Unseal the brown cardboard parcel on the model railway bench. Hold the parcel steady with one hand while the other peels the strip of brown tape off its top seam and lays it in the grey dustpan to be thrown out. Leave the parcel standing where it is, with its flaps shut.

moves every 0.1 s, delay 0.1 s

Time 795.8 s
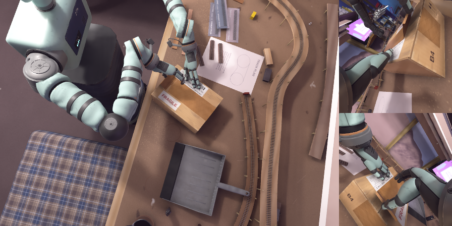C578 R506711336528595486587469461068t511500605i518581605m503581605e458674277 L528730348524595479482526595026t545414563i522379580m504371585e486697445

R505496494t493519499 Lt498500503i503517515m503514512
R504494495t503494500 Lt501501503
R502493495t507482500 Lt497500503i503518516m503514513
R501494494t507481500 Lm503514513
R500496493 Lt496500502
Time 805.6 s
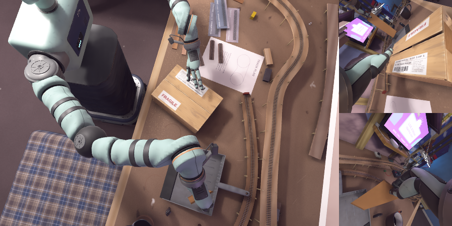C578 R526667226508598481533479408000t511535604i517541604m504543605e445656265 L529716344524596486483519597023t546413562i522383586m503371586e489686440

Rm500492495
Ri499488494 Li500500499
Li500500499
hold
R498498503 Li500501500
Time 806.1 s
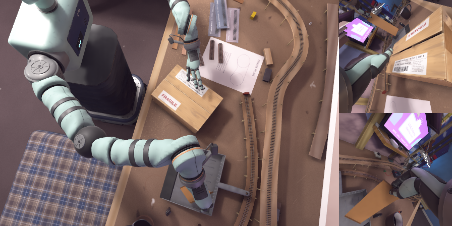C578 R526667226508598481533479408000t511534604i518541604m502543605e445657265 L529716344524596485483519597024t546413562i522382585m503371586e489686440

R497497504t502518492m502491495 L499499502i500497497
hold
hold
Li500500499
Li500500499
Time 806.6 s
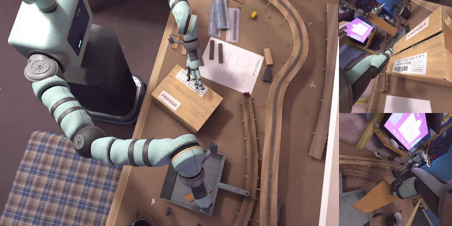C578 R526667226508598481533479408000t511534604i518541604m502543605e445656265 L529716344524596485483519597024t546413562i522380583m503371586e489686441

R498502502499503499500 L495501498
R498509502497508498500 L487504493500501500500i500501500
R499516500495512498500t503518492 L482510488i500497496
R500521498494515497500 L482515484
R500520492493517496500e514508510 L485516484
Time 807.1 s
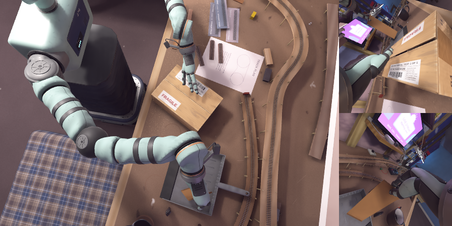C578 R526673226508596475519474405000t511534604i518541604m502543605e446659265 L524720339524596485484519597023t546413562i522383586m503371586e489687439

R499514484493518497500 L489514489
R499507479493516498500t504520491i498487493m502490494 L493510494
R499505477494514498500t504522489i498485492 L495507498i500501500
R499504480496510499500t504525487i498484491 L498504501
R497504488497504500500t504526486m497493496e527500538 L499503502
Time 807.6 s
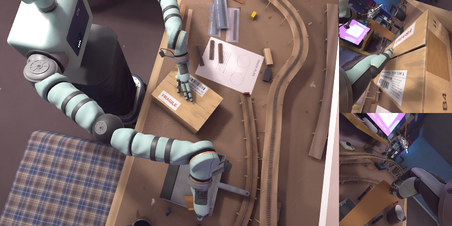C578 R527680214503593463489463408000t512534604i517541604m507542605e456661275 L520726334524596485484519597023t546413562i522383586m503371586e488691434

R496505495t505526486e510504515 L499502502i501496495
R497510499t505525487m498492496e497508492 L499502501i501496495
R497511504t505518492i499488494m500491495e488510479 L499499500i501497496
R496514510 L499494500i501498496
R497512518501500499500 L501483503i502498496
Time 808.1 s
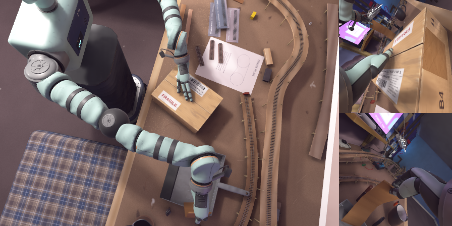C578 R527685212502592460488461409000t512535604i517541604m504543605e459663279 L520727334524596485484519597024t546413562i522381583m503371586e488693434

R497514527502500500500t505521490i499486493m501490495 L504473508i501500500
R498515535504500500500t506524488i499484492m501489494 L509466515i500501500
R498517540505500500500t506525487i499483491m499490494 L515463522
R498520540505500500500m498491495 L520462528i499500500
R499524539506500500500m499491494 L523463530i500497496
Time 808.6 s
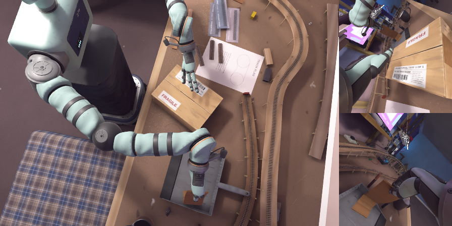C578 R526695228503594465488466407000t512535604i517541605m506542605e453670270 L526712342524596485484519597023t546413562i522383586m503371586e489684439

R499527537508500501500e503512504 L523468531
R499529536508500501500m502489494e504511505 L524475532
R499530535508500501500 L520481528
R499531534508500501500 L514488520
R499532531508500501500t505523489i499485492m502490494 L508493512
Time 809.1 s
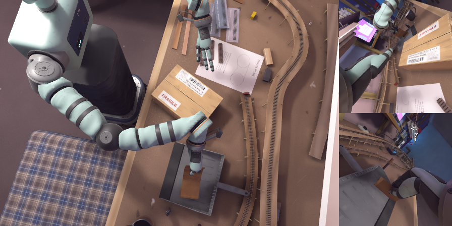C578 R527712248502597478489478403000t512535604i517541605m502542605e453677271 L538698357524596485484519597023t546413562i522382585m503371586e489677447

R499536527509500501500t504518492i500489494m502492495 L502496505
R499535521509500501500m501493495
R498533514508500501500t504519491i500488494m500493496
R498526507506500501500t505518492i502490496m501492495
R499518503504500500500t505520491i502488495 L499499501
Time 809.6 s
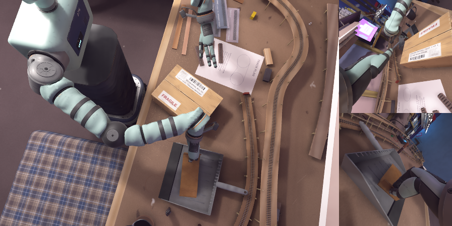C578 R527731260499600492489492401000t512535604i515542604m504542605e455686274 L540697359524596485484519597023t546413562i522382585m503371586e489676448

R498510502t504519492
Rt505518493i501489495m503491495
Rt505520491i502488494m503490494
Rt505523489i501486493
R499499501t505526486i501484491
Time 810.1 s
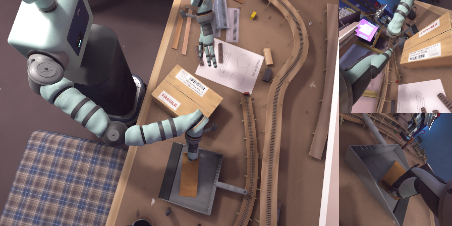C578 R526735260500600495489495401000t512535604i515542605m503542605e454689274 L540697359524596485484519597024t546413562i522382585m503371586e489676448

Rt503514494i501491496m501495497
Rt500499500i499499500m500500501 Li500501500
Ri498501500m500501500 Li500498497
Rt500498500i498501500m500502500
Rt500498500i499502499m500502499
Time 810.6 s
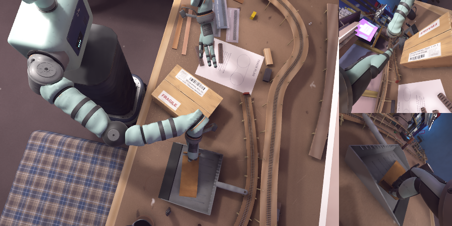C578 R526735260499600495489495401000t512533604i516543605m504544605e455689275 L540697359524596485484519597023t546413562i522383586m503371586e489676448

Rt500497500i499503499m500503499
Rt500490500i500511500m499509500
Rt501485500i501513501m500512501
Rt501484500i502510501
Rt501487500
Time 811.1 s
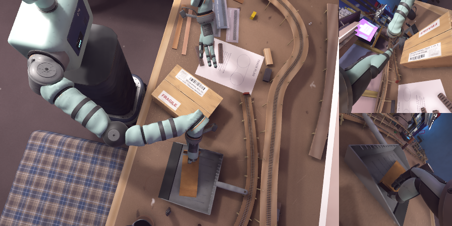C578 R527736260499600495489495401018t512524604i515554605m503554605e455689275 L540697359524596485484519597023t546413562i522382585m503371586e489676448

Rt500497500i502502500
Rt500504501m500501500
hold
R499498502
Rt500502500
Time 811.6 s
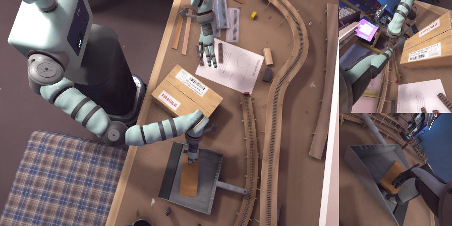C578 R527735260499600495489495401025t513520605i518558605m504558605e455689275 L540697359524596485484519597024t546413562i522382585m503371586e489676448

hold
R498497501 Li500501500
Li500498497
hold
hold
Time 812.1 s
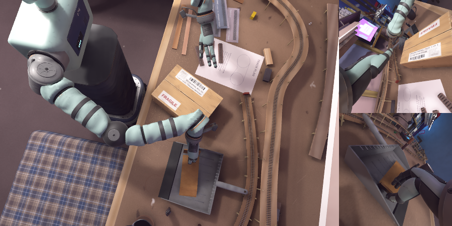C578 R527735260500600495489495401024t513521605i518558605m504558605e455689275 L540697359524596485484519597023t546413562i522383585m503371586e489676448

hold
hold
R498498500
hold
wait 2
R498492501
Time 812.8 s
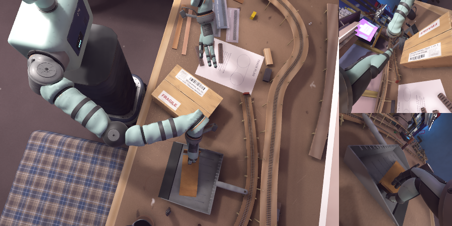C578 R527735260499600495489495401024t513521605i518558605m504558605e455689274 L540697359524596485484519597024t546413562i522382585m503371586e489676448

R498485500
R498476500
R498467499
R498458498
R498453497
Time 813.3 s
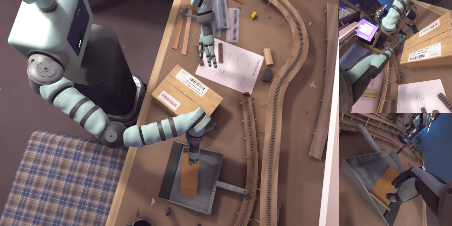C578 R526724259500600495489495401024t513521605i518558605m504558605e454684273 L540697359524596485484519597024t546413562i522382585m503371586e489676448

R498455497
R498462499 Li500501500
R499477500 Li501498497
hold
R498498501
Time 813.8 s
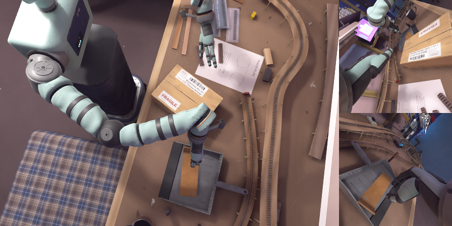C578 R527706258500600495489495401024t513521605i518558605m504558605e455675273 L540697359524596485484519597023t546413562i522383586m503371586e489676448

Li500497496
hold
hold
hold
hold
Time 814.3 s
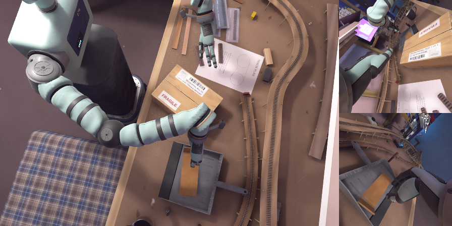C578 R526706258500600495489495401024t513521605i518558605m504558605e455674273 L540697359524596485484519597024t546413562i522382585m503371586e489676448

hold
hold
hold
hold
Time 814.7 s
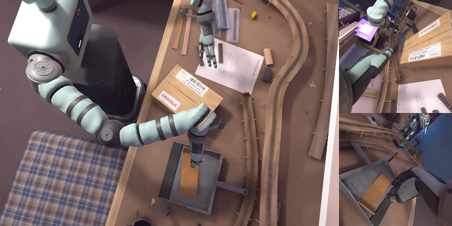C578 R527706258499600495489495401024t513521605i518558605m504558605e455674273 L540697359524596485484519597024t546413562i522382585m503371586e489676448

Li500501500
Li500498497
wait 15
Li500501500
Li501498497
hold
hold
Li500497496
hold
hold
hold
hold
hold
hold
hold
hold
hold
hold
Li500501500
Li500498497
hold
hold
hold
hold
hold
hold
hold
hold
hold
hold
hold
hold
hold
Li500501500
Li501498497
hold
hold
Li500497496
hold
hold
hold
hold
hold
hold
hold
hold
hold
hold
Li500501500
Li500498497
hold
hold
hold
hold
hold
hold
hold
hold
hold
hold
hold
hold
hold
hold
Li500501500
Li500498497
hold
Li501496495
hold
hold
hold
Li500501500
Li500498497
hold
hold
hold
hold
hold
hold
hold
hold
hold
hold
hold
hold
Li500501500
Li500498497
hold
hold
hold
hold
hold
hold
hold
hold
hold
hold
hold
hold
hold
hold
Li500501500
Li500498497
hold
hold
hold
hold
hold
hold
hold
hold
hold
hold
hold
hold
hold
Li500501500
Li501498497
hold
hold
Li500497496
done
